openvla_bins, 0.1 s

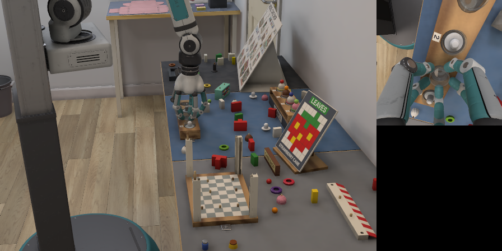R 0 -39 1766, -3 91 42, 86 24 -45, 37, tips 0 -28 146, 26 -9 146, 16 21 146, -15 20 146, -24 -8 147. Base. Camera 756, -3 -91 -42

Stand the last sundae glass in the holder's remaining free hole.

128 128 128 128 128 128 66 128 125 128 130 127 128 129 129 128 126 130 128 126 127 128 128 128 128
